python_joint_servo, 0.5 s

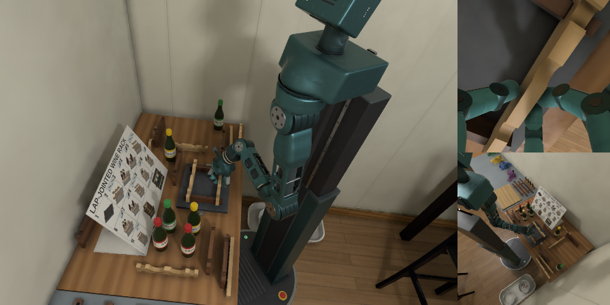R joints 91 -18 124 32 -83 124, 132 -227 58, -2 -1 -100, -84 54 1, 15, tips 0 -25 152, 10 6 149, -9 5 150. Torso joints 773. Base. Camera 568 420 1026, -40 -58 -71, -87 49 10
arm.servo_j([1.587, -0.323, 2.166, 0.566, -1.445, 2.160])
arm.gripper.move(0.015)
arm.move_thumb(0.000, -0.025, 0.152)
arm.move_index(0.010, 0.006, 0.149)
arm.move_middle(-0.009, 0.005, 0.150)
torso.move(0.773)
base.move(0.000, 0.000, 0.000)

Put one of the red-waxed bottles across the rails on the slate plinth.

arm.servo_j([1.476, -0.284, 2.348, 0.536, -1.630, 2.164])
arm.gripper.move(0.090)
arm.move_thumb(0.000, -0.059, 0.152)
arm.move_index(0.047, 0.027, 0.153)
arm.move_middle(-0.048, 0.027, 0.153)
